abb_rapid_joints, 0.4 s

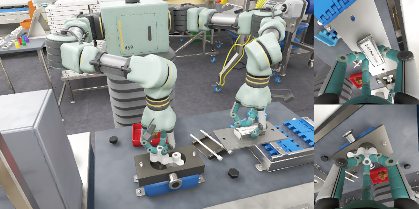R joints 93 9 -98 68 -115 101 -3, 582 -21 142, 0 0 -100, -86 -51 0, 14, tips 0 -14 146, 13 8 146, -13 7 147. L joints 94 39 -97 82 -119 104 10, 573 261 157, 0 0 -100, 100 1 0, 24, tips 0 39 146, 6 -8 142, -8 -8 142. Torso joints 408. Base. Camera 1060 -120 590, -84 17 -52, 22 97 -4
T_ROB_R: MoveAbsJ [93.3,9.0,-98.5,68.0,-115.1,100.6,-3.0], vmax, fine, tool0;
T_ROB_R: g_MoveTo 13.7;
T_ROB_R: Set_thumb [0.0,-14.1,146.2];
T_ROB_R: Set_index [13.5,7.9,146.0];
T_ROB_R: Set_middle [-13.0,7.2,146.5];
T_ROB_L: MoveAbsJ [94.4,39.4,-96.8,82.3,-119.2,104.4,10.3], vmax, fine, tool0;
T_ROB_L: g_MoveTo 24.0;
T_ROB_L: Set_thumb [0.0,38.9,146.1];
T_ROB_L: Set_index [6.4,-7.8,142.0];
T_ROB_L: Set_middle [-7.8,-7.8,142.0];
Set_torso [408.0];
Set_base [0.0,0.0,0.0];

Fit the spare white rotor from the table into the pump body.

T_ROB_R: MoveAbsJ [92.9,9.1,-98.5,68.4,-115.3,100.2,-2.8], vmax, fine, tool0;
T_ROB_R: g_MoveTo 0.0;
T_ROB_R: Set_thumb [0.0,0.4,138.7];
T_ROB_R: Set_index [-5.9,-3.0,134.2];
T_ROB_R: Set_middle [6.2,-5.3,133.6];
T_ROB_L: MoveAbsJ [94.7,39.5,-96.7,82.7,-119.3,104.5,10.5], vmax, fine, tool0;
T_ROB_L: g_MoveTo 8.7;
T_ROB_L: Set_thumb [0.0,6.4,132.2];
T_ROB_L: Set_index [6.5,11.9,135.9];
T_ROB_L: Set_middle [-6.6,11.7,135.0];
